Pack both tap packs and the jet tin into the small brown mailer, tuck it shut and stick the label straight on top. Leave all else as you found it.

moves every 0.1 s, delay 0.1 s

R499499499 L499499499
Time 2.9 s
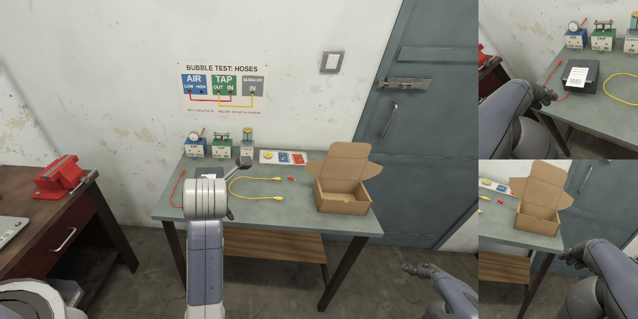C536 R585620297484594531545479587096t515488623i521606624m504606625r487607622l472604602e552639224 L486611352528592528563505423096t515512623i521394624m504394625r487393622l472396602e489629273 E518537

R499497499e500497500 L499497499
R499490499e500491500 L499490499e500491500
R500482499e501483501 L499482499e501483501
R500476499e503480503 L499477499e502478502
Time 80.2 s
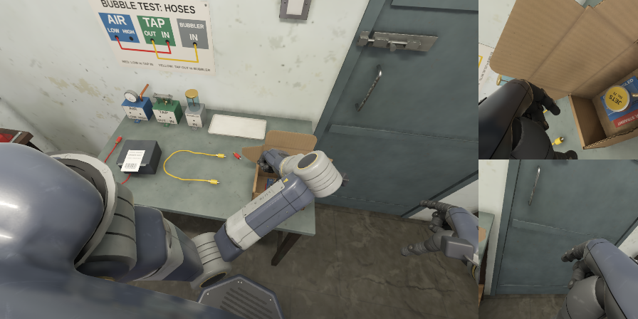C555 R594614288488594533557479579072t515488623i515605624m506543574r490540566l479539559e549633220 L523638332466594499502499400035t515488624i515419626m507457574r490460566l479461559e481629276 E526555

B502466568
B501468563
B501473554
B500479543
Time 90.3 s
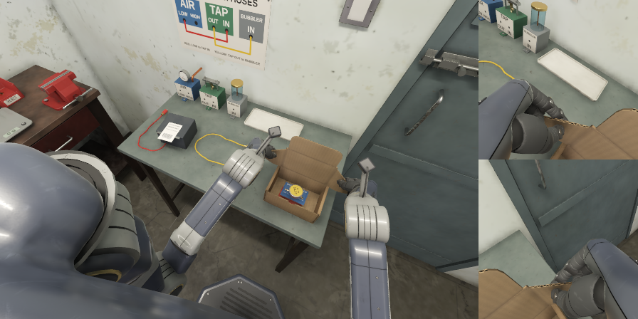C555 R575638329478568570597517514000t511544623i516555626m506544564r491541558l479540552e553633218 L529638353570568521543483412000t512450622i521442627m506456565r491459557l478459552e457633265 E526555

R485501502502514508500 L511501488495486493500t509493498m500499498r499499499l500499499
R487501501503515508500t507516494r500501499l500501499 L510501489495485493500t511491497i501521491r500499499
R486502501503514508500 L509502490495485492500
R485503501504513508500 L510504489496486491500t513490496i501522490r500499499
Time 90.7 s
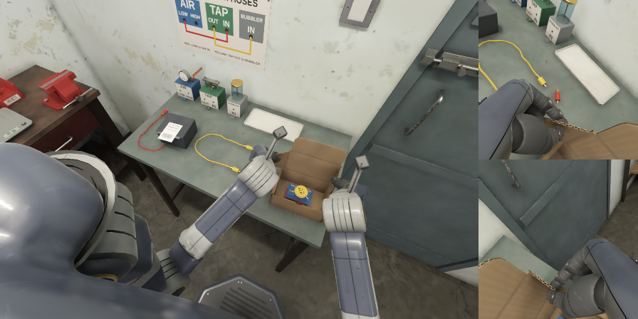C555 R571638329488563577596528491000t516540624i516555626m506545563r490542556l478542551e555633222 L532638350570564534561472426000t512452622i522444626m506455562r490458556l478458551e459633266 E526555

R484506498506511508500 L508506487497489490500
R483511492507508507500 L505512483499492490500t509491496
R484522485507500501500t503518493r500501500 L496523480503499493500t512486495i503520492
R487529480507493495500 L489530479508507497500t511480492i503516493
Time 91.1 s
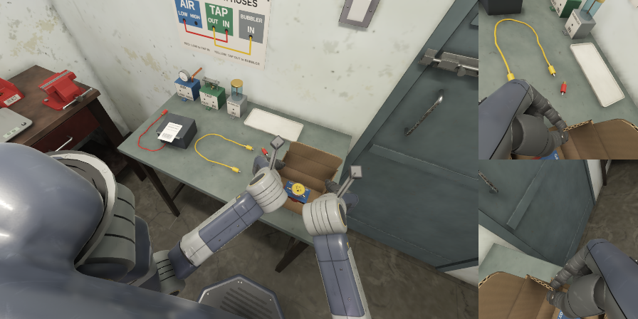C555 R567641327497554584590537479000t515539624i516555626m506545563r490542556l478542551e555633221 L532641345571554545568463437000t514460625i517447624m506455562r490457556l478458550e456633266 E526555

R490527483502490491500 L490528484509510504500
R495520491498491489500 L494521493508508509500e477495500
R498512498497494492500 L498512498504505506500e489498502
R499508500498497498500 Lt505479492i502515494
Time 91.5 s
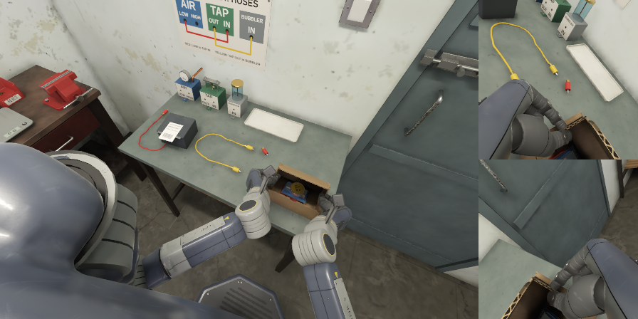C555 R565649321496552585597524490000t514538624i516553626m506545563r490543556l478542551e551632206 L529650340573552544562476425000t518461625i517447625m506455562r490457556l478458550e441631264 E526555

Ri503482492 L500504500499501501500
L500503500
hold
R499502501t503518493i500483492 Lt504484494i502512495
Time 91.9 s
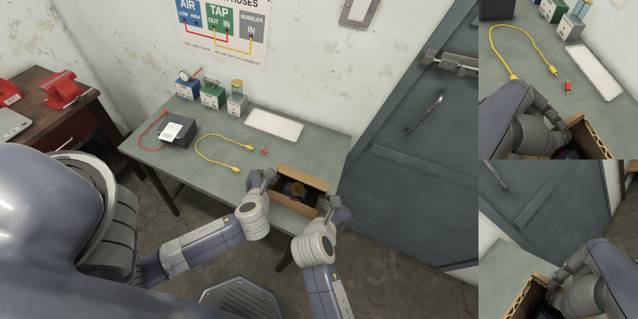C555 R565650321496553585597523491000t517538625i520552626m506545563r490543556l478542551e550631205 L529650340573552545562478425000t518461625i516447625m506455562r490457556l478458550e440631264 E526555

Rt502516494i499485494 Lt501494499i500504499
Rt502514495i499488495 Lt500501500i500499500
Rt503512496i500489496 L500503500t500502500i499498500
Ri500490496 Lt500502499i499497499
Rt503511497i501491497 Lt500503500i499496500
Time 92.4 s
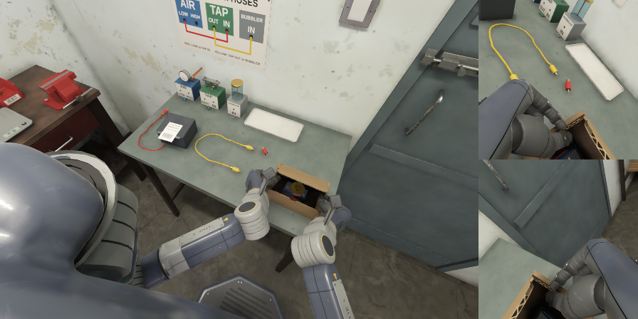C555 R565650321496553585597523491000t516538625i516553626m506545563r490543556l478542551e551631205 L529650340573553544562477425000t517464626i516444625m506455562r490457556l478458550e440631263 E526555

Rt503510497i501492497 Lt499507499i499492500m500501505r500502504l500502504
Lt499505499m500501504r500501504l501503504
Lt499502499i500497500m500501508r500502507l500501504
Ri501493498l500500501 Lt499500500m500500505l500500502
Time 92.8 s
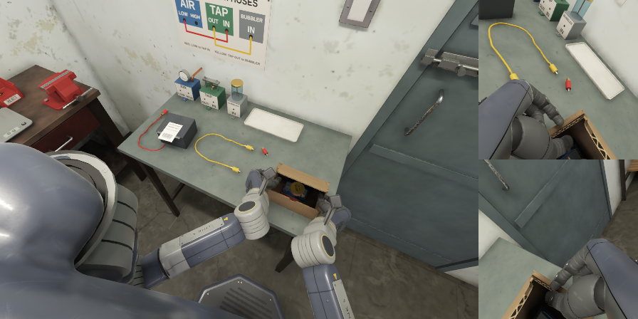C555 R564650321495553585597523491000t516537625i516553626m506545563r490543556l478542551e550631204 L529651340573553543562477425008t516469624i515437625m506456566r490459559l478460554e440631263 E526555

Rt502510497m500500501 L498498497m500499504r500500504l500500502
L493489487t499500500m500500502r500500502
L488481478501501501500t499501500i499500501m500500502r500500502l500500502
Rr500500501 L486480481506504502500m500500502r500500502
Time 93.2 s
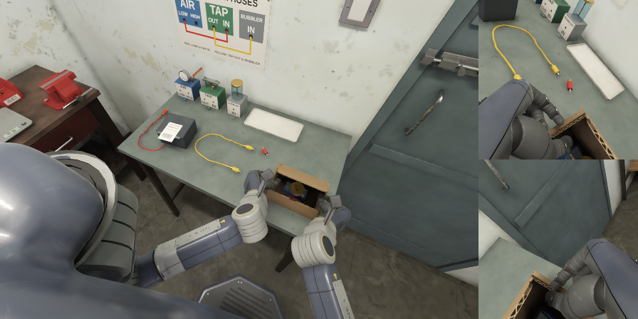C555 R564650321495553585597523491000t516537625i516553626m506545563r490543556l478542551e550631204 L527649337573553543562477425007t516469625i516437625m507456571r490459564l478460556e438630263 E526555

L486482488511507504500t500502500i500499500m500500502l501500502
Rt501509497 L486484492513509506500r500500501
Rl501499500 L486485494514510506500t500502500i500498500
L487485495515511506500l500501501
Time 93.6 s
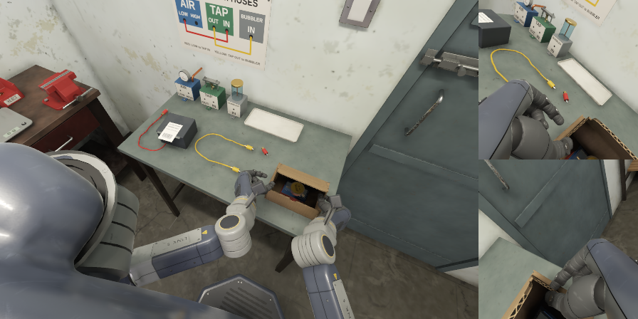C555 R564650321495553585597523491000t516538625i516554626m506545564r490543557l478542552e550631204 L521640331574552544554494416009t515471624i516437625m507456574r490460566l479460558e426626263 E526555

L489485494515510506500t500502500i500497500e471482505
L491486494515510506500
L495487494515510505500t500502500i500497500
L498488493514510506500
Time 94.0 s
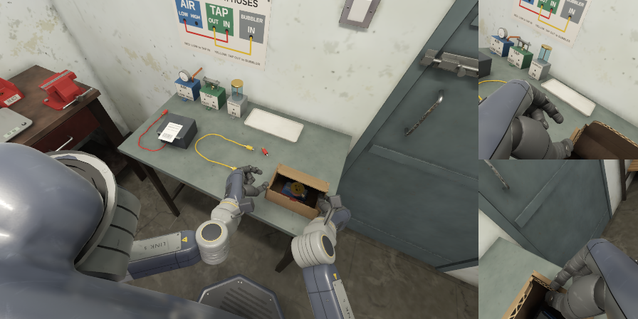C555 R565650321495553585597523491000t516538625i516554626m506545564r490543557l478541552e551631204 L516634329576549543539519410013t515473625i516434625m507456574r490460566l478461559e414618264 E526555

L501489493514510506500
L505490493515510506500t500501500
L509491492515510506500
L512491491515510505500
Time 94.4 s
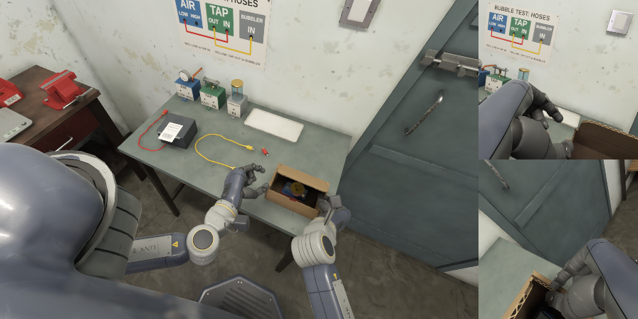C555 R565650321495553585597523491000t516538625i516554626m506545564r490543557l478541552e551631204 L517629326578547542524539411015t515474624i516432626m507456574r490460566l478461559e408614267 E526555

L514492491514510505500t500501500i499499500
L516492491514510506500e501501514
L517492491515510506500t500501500
L517492490515510506500i500499500
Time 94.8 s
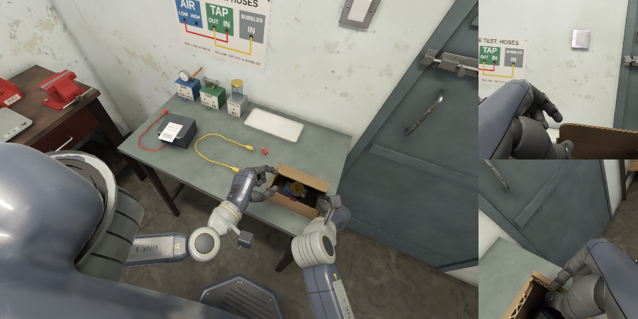C555 R565650321495553585597523491000t516538625i516554626m506545564r490543557l478541552e551631204 L524625322580545539504562421016t515475624i515432626m507456574r490460566l478461559e407613272 E526555

L517492490514510506500t500501500
Rt500509497m500500501 L517492491514510506500i500499500
L517493491515511506500i500499500
L516493491515511506500
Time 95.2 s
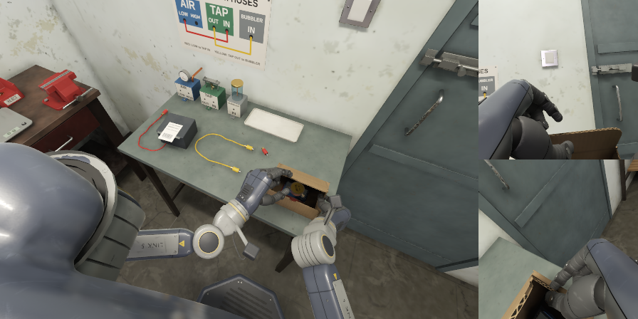C555 R564650321495553585597523491000t516538624i516554626m506545564r490543557l478541552e551631204 L532622318582544537486577438017t515475624i515431626m507456574r490460566l478461559e409614277 E526555

L515492491513509505500
L509495494508505503500
L503498497503502501500
hold
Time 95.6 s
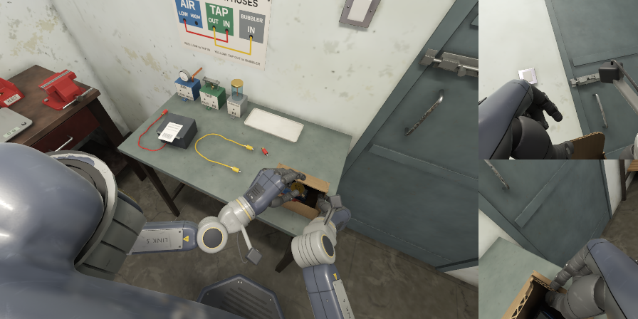C555 R564650321495553585597523491000t516537624i516553626m506545565r490543557l478541552e550631204 L537619315583544534475585453017t515476624i515430626m507456574r490460566l478461559e411615281 E526555

hold
L503507506
L507515513501499499500
L509518515
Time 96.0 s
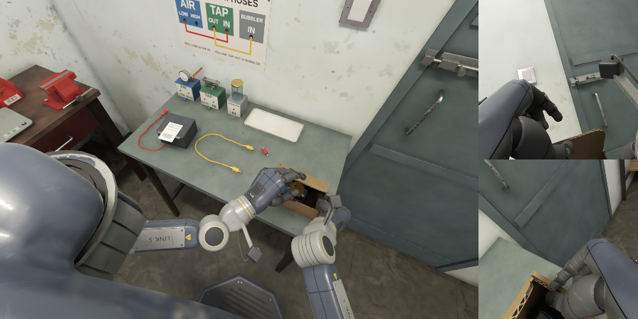C555 R565650321495553585597523491000t516538624i516553626m506545565r490543557l478541552e551631204 L538622317583543534475585453017t515476624i515430626m507456574r490460566l478461559e411615281 E526555

L508517514501499499500
L504510508
hold
L500501500
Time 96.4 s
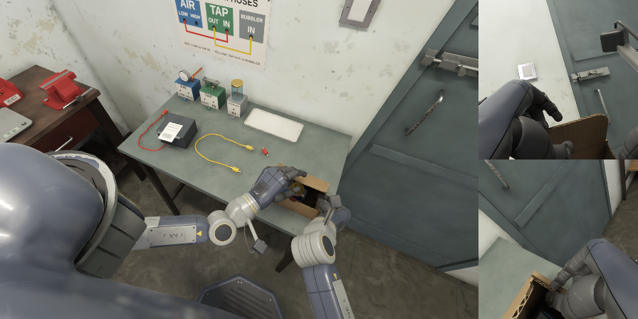C555 R564650321495553585597523491000t516537624i516553626m506545565r490543557l478541552e551631204 L541627322583542536477586454017t515476624i515430626m507456574r490460566l478461559e416618284 E526555

Lt500495500i500506500
hold
Lt500495500i500506500
Lt500495500i500506500
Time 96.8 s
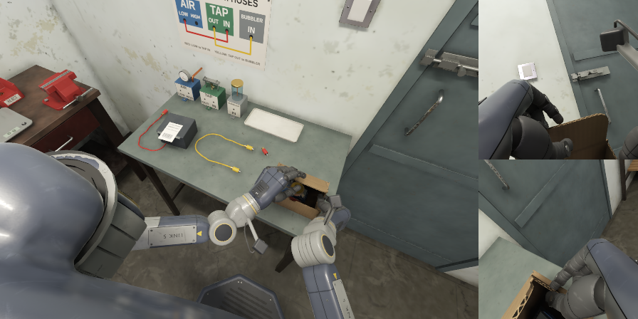C555 R564650321495553585597523491000t516537624i516553626m506545565r490543557l478541552e551631205 L541627322583542536477586454011t515472624i515435626m507456574r490460566l478461559e416618284 E526555

Rt499509497i501492497 Li500506500
Lt500496500i501506500
Lt500495500i501506500
Lt500495500i501506500
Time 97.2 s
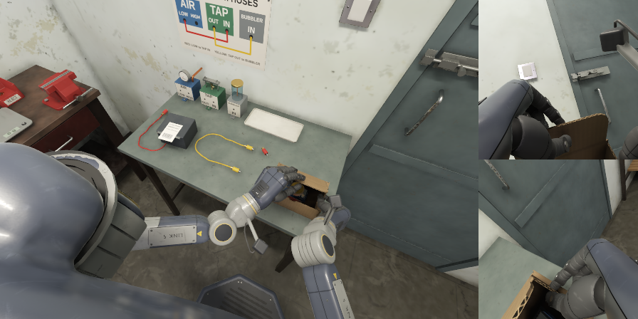C555 R564650321495553585597523491000t515537624i516553626m506545565r490543557l478541552e551631205 L541627322583542536477586454003t515467624i516442626m507456574r490460566l478461559e416618284 E526555

Lt500495500i501506499
Lt500495500i500503499
Lt500495500
Lt501496499i501506499
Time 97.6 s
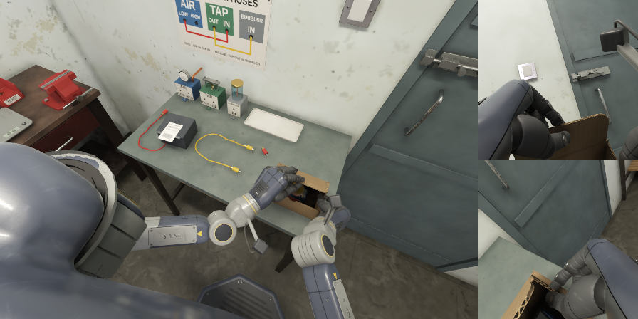C555 R564650321495553584597523491000t515537624i516553626m506545565r490543557l478541552e551631205 L541627322583542536477586454000t515462625i516446626m507456574r490460566l478461559e416618284 E526555

Lt501489495i502514495m500500498r500500498l501499499
Lt502482492i504522491m500500497r500500497l501499497
Lt502480491i504523489m500500497r500500497
Lt502479491i504521490m500500497r500500497l501500498
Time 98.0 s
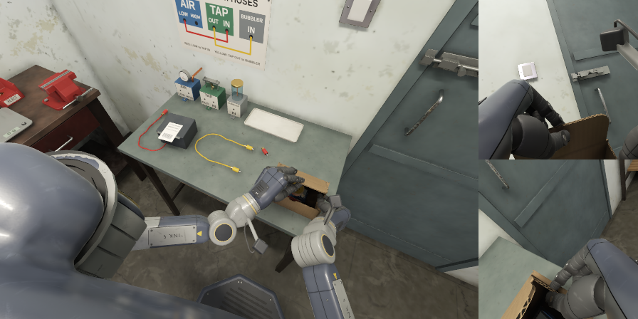C555 R564650321495553584597523491000t515537624i516553626m506545565r490543557l478541552e551631204 L541627322583542536477586454000t515461624i517448626m507456572r490460563l479460557e416618284 E526555

Rt500505499i501496499 Lt501482493i503518492m500500497r500500497l500500498
Rt500499500i500499500 Lt500486495i502515494m500500497l500500498
Rt500498500i500501500 Lt500491497i501510496m500500497r500500497l500500498
Rt500497500i500503500 Lm500500497l500499498
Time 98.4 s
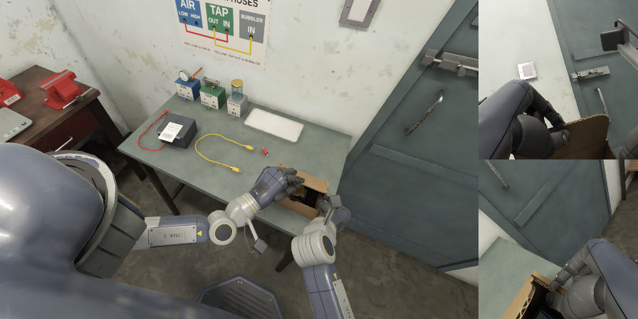C555 R564650321495553584597523491000t515536625i516554626m506545565r490543557l478541552e551631204 L541627322583542536477586454000t515461624i517448626m507456568r490460560l479460555e416618284 E526555

Rt500497500i500504500 Lm500500497r500499497l500499498
Rt500495500i499508499m500500502r500500502l500499502 Lm500500497l500499498
Rt500498500m500498504r500498504l500499503
Rm500500503r500500504l500499503 Lm500499498r500499499l500499499
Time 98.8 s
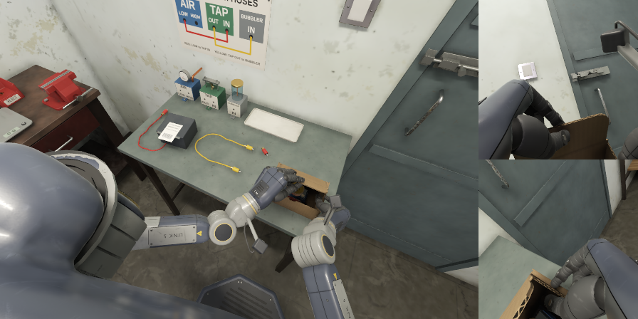C555 R564651321495554584597523491006t515532625i516559625m506545566r490543558l478540553e550631204 L541627322583542536477586454000t515461624i516447626m507456564r490459557l478459552e416618284 E526555

Rm500498504r500498505l501498503
Ri500500501m500499504r500499505l501498503
R497494492m500499504r500498503 L500500498500499501500t500491497r499499499l500500499
R491484481i500499500r500500502l500500502 L500499498501497502500
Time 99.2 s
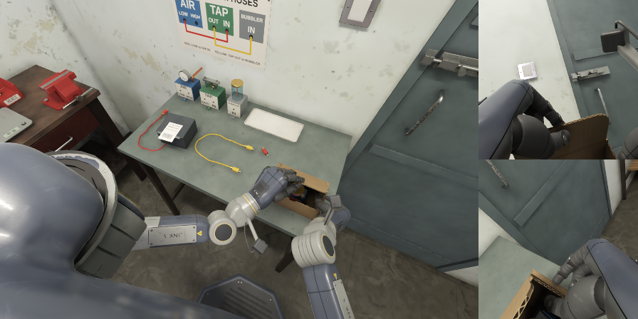C555 R564650320495554584597523491006t515532625i516563626m507542571r490540565l479538557e550631204 L541627322583542536477586454000t515461624i516447626m507455563r490458557l478458551e416618284 E526555

R495482480500496499500m500501502 L501499498502495502500
R508487490500490498500 L501499498502495502500
R519492499499486496500m500501502l500501501 L501499498502495503500
R525495504499484495500 L501499499501495503500
